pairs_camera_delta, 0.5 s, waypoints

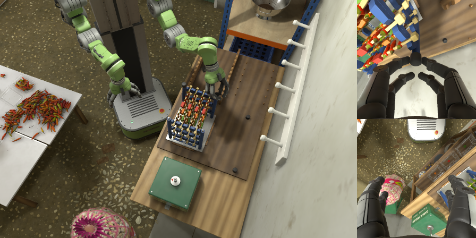R -261 -101 1310, 0 46 89, 92 -34 17, 126, tips 18 -74 147, 18 74 147, -18 74 147, -18 -74 147. L 196 -113 1301, 29 76 58, 83 -50 25, 19, tips 18 16 147, 18 -19 146, -18 -11 144, -18 11 144. Base. Camera 1373, -1 -46 -89

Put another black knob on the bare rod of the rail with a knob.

R: position x=+0 y=+0 z=+0 rotation rx=+0.0 ry=+0.0 rz=+0.0 | L: position x=-1 y=-3 z=-6 grip=+5 thumb thumb_x=+0 thumb_y=+3 thumb_z=+0 index index_x=+0 index_y=-2 index_z=+0 middle middle_x=+0 middle_y=-3 middle_z=+0 ring ring_x=+0 ring_y=+3 ring_z=+0 | base forward=+0 left=+0 turn_left=+0.0
